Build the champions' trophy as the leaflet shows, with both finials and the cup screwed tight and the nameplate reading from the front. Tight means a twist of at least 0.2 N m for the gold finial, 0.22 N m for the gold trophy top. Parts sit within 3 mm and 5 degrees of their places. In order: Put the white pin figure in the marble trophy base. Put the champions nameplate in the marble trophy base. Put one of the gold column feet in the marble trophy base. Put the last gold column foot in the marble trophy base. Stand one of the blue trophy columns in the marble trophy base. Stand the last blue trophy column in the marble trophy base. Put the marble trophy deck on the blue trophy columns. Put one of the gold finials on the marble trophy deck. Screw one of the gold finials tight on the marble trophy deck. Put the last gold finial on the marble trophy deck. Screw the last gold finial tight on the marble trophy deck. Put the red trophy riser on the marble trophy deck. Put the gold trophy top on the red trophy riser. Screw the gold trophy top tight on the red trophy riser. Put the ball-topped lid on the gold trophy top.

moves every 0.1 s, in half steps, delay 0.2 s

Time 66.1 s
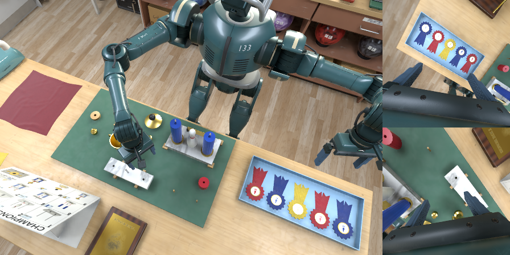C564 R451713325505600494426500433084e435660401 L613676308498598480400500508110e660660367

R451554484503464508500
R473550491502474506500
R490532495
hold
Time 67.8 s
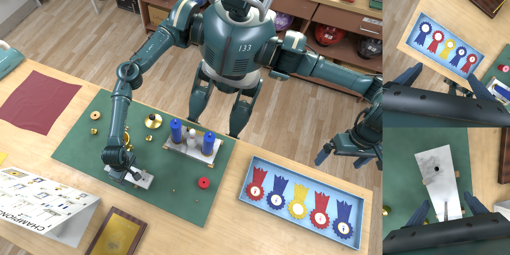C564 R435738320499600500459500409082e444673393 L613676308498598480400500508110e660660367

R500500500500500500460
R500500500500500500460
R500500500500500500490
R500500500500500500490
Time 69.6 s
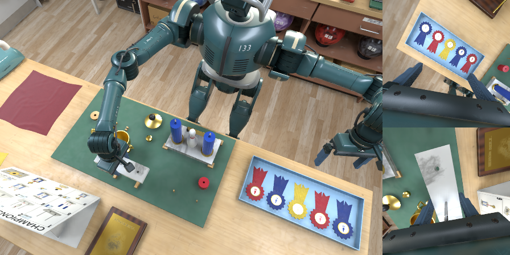C564 R435708320499600500459500409058e444658394 L613676308498598480400500508110e660660367

R543434522
R561452532e479468526
R576468537
R589482545
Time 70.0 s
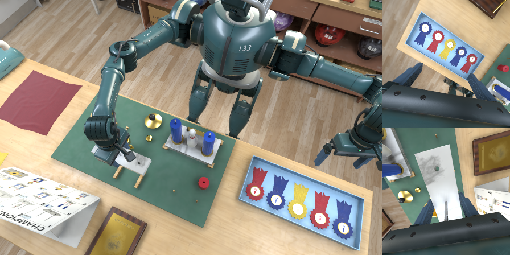C564 R441690322499600500459499409058e443649396 L613676308498598480400500508110e660660367

R598490548
R602494551
R604494550
R604494550
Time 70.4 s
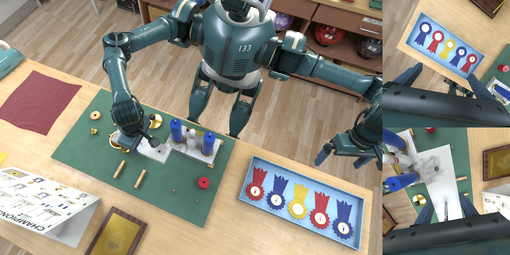C564 R459686331499600500459499409058e439645401 L613676308498598480400500508110e659660366

R604494550
R604496550
R600498547
R583502539e524488485
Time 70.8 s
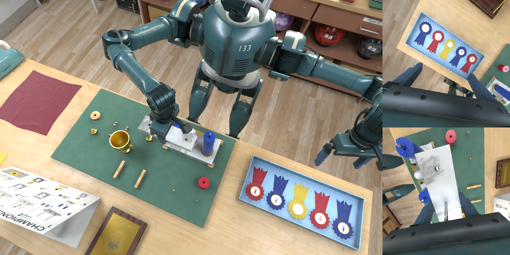C564 R482685341499600500459499409058e440644401 L613676308498598480400500508110e659660366

R561508527e518492488
R531510515e510498493
R510510505e502504496
Re501504497
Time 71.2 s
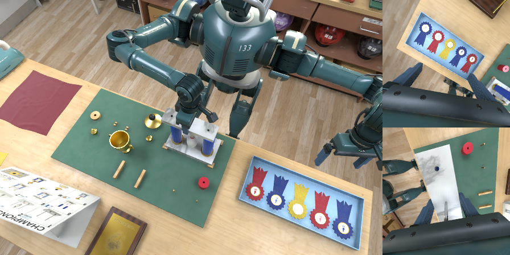C564 R499686349499600499459499409058e444641398 L613676308498598480400500508110e660660367

hold
hold
hold
R500504500500498500500
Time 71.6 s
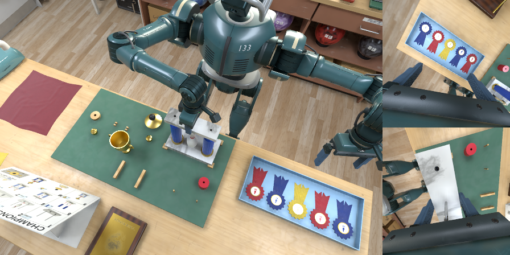C564 R501688350499600500459499409058e444642397 L613676308498598480400500508110e660660367

R500510500
R500512500
R500512500
R500512500
R500512500
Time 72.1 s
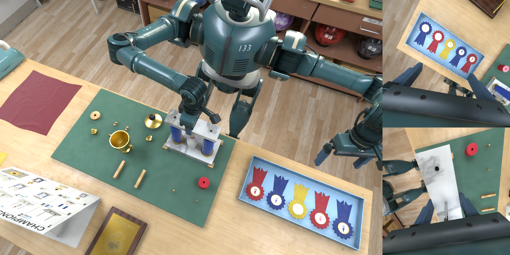C564 R501690350499600500460499408058e444643397 L613676308498598480400500508110e660660367

R500510500
R501510502
hold
hold
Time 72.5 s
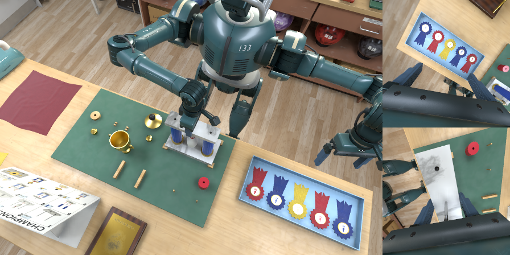C564 R501693350499600500460499408058e444645396 L613676308498598480400500508110e660660367

R500496500499500498500
R500496500
R500498500
R500506500
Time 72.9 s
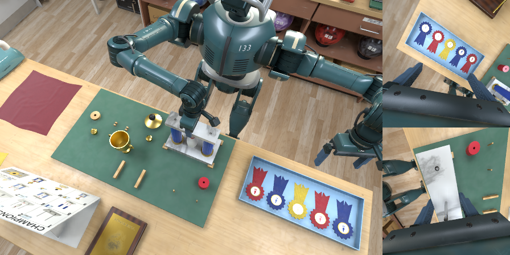C564 R501695350499600500460499408058e444646397 L613676308498598480400500508110e660660367

R500516500
R500514500
R500508500500500500512
hold
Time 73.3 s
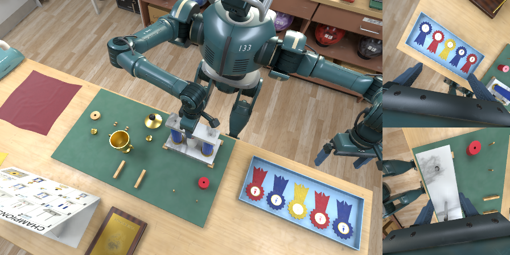C564 R501698350500600499460499408058e443647396 L613676308498598480400500508110e660660367

hold
R500502500
hold
hold
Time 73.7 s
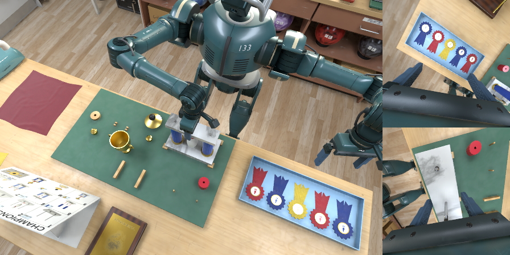C564 R501698350500600499460499408070e443647396 L613676308498598480400500508110e660660367

hold
R500474500
R497450502
R477450505500494500500
R453464509500486500480
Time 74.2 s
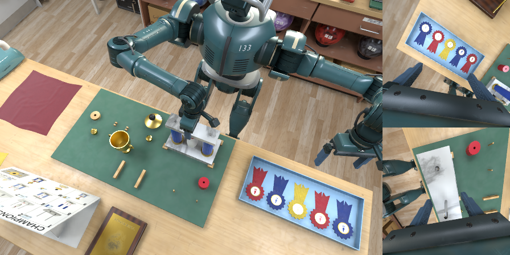C564 R501696350499600500460499408070e443646396 L613676308498598480400500508110e660660367

R426478515500472500500e455498541
R405488519500460500500e442506554
R396498520500452500500e442518557
R398508519500446500500e448522555
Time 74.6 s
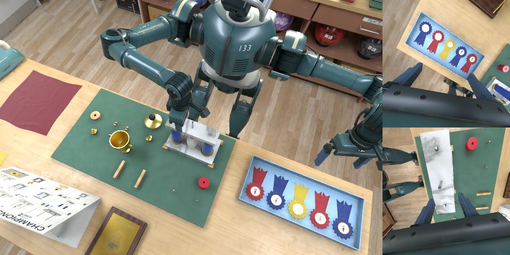C564 R489688352499600499474499403052e438644402 L613676308498598480400500508110e660660367

R408524517501444502500
R420540516501442502500
R437558512501444502500
R451572508500446500500
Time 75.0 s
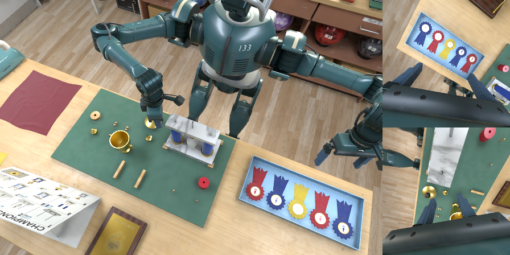C564 R468691357500600500514500401050e426649415 L613676308498598480400500508110e660660367

R464586507500446500500
R470594505500444500500
R476598504500446500500
R479598504500454500500e493536512
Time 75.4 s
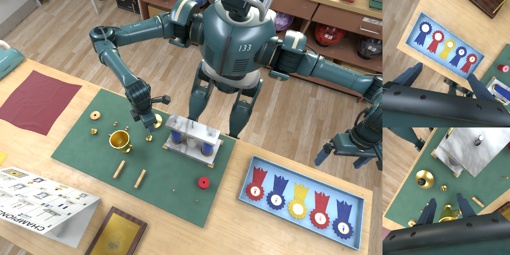C564 R458708359500600500553500415050e420658422 L613676308498598480400500508110e660660367

R482582505498466501500
R485562503498478501500
R492534503500490500500
hold
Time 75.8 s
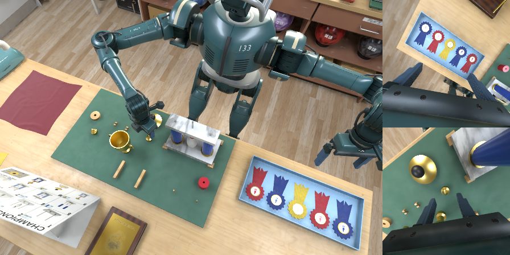C564 R453727360500600500576500435050e419666425 L613676308498598480400500508110e660660367

hold
hold
hold
R501528497
R501558497
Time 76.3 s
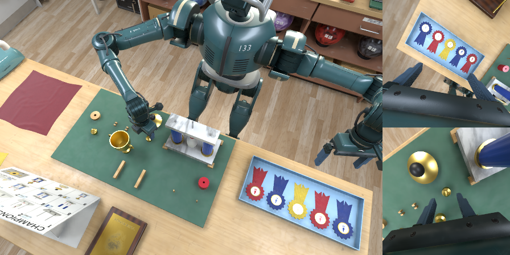C564 R453729360500600500578501437050e418668426 L613676308498598480400500508110e660660367

R500564500
R500550500
R500528500
hold
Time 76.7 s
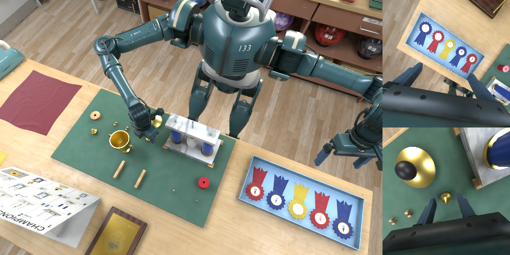C564 R453740360500600501578501437050e419672425 L613676308498598480400500508110e660660367

hold
R500500500500500500460
R500500500500500500460
R500500500500500500460
R500500500500500500461
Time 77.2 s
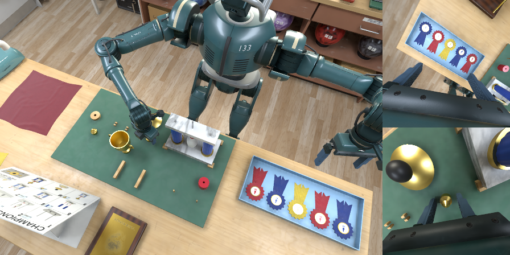C564 R453742360500600500578501437049e419674425 L613676308498598480400500508110e660660367

hold
hold
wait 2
R500468500
R503432501500496500500
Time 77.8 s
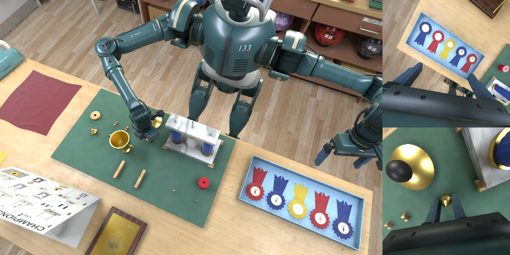C564 R453742360500600500578501437026e419674424 L613676308498598480400500508110e660660367

R507408500501482502500
R512400500501468502500
R516398499500456500500e505450492
R518402498500450500500
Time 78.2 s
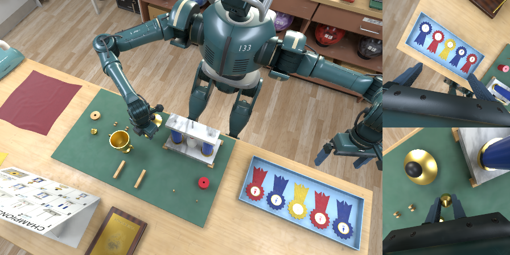C564 R453730360499600500581501442026e419669425 L613676308498598480400500508110e660660367

R518406498500446500500
R518408498502444499500
R523412499503444501500
R532416498501442502500
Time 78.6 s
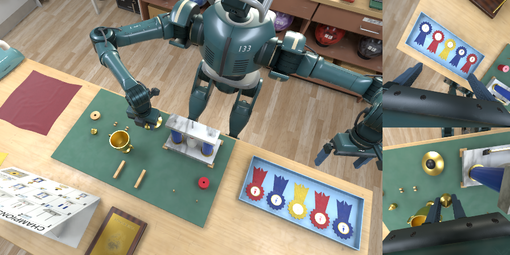C564 R457709360499600500597501474026e420659423 L613676308498598480400500508110e659660366

R547428496500444500500
R561442494500448500500
R577464493500452500500
R587482494500458500500
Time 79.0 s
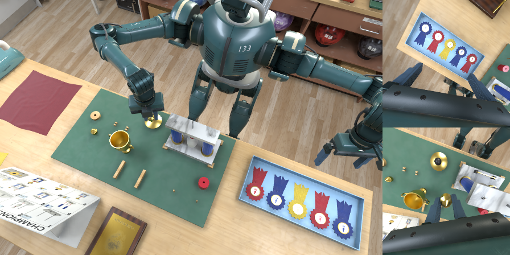C564 R464691359499600500599501517026e423652418 L613676308498598480400500508110e659660366

R578498495500468500500e534490457
R559508495500478500500e525492469
R532514498500488500500
R510514501
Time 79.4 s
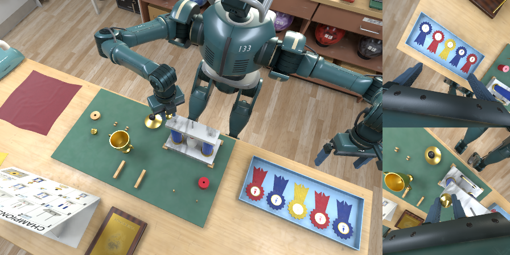C564 R481686357498600500588502547026e431649408 L613676308498598480400500508110e659660366

hold
hold
hold
hold
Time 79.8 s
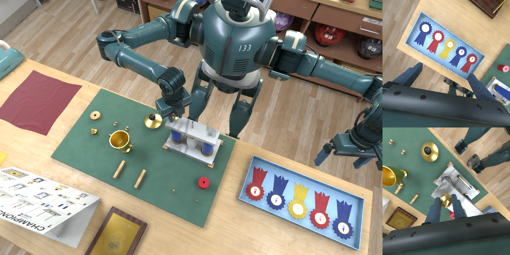C564 R485688357498600500586502551026e433649406 L613676308498598480400500508110e660660367

R501506497
R501512497501500497500
R501516497
R500514500
R500514500
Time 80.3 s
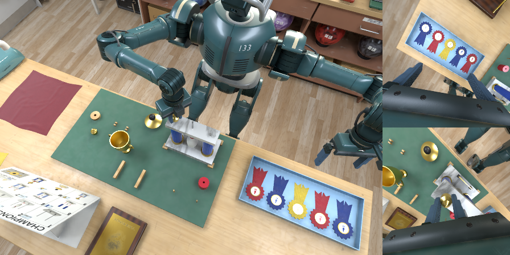C564 R485689357499600500586501551026e432650406 L613676308498598480400500508110e660660367

R500514500
hold
hold
R499502498500524500500
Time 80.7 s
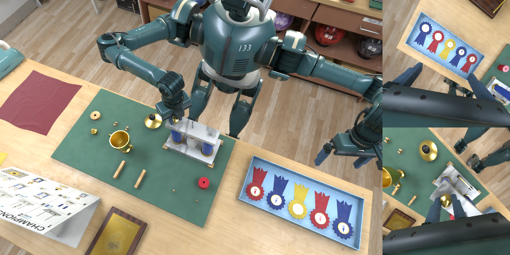C564 R485693357499600500586500551026e432651406 L613676308498598480400500508110e660660367

R499502498500550500500
R499502498500576500500
R499502498500596500500
R499502498500608500500e500484504
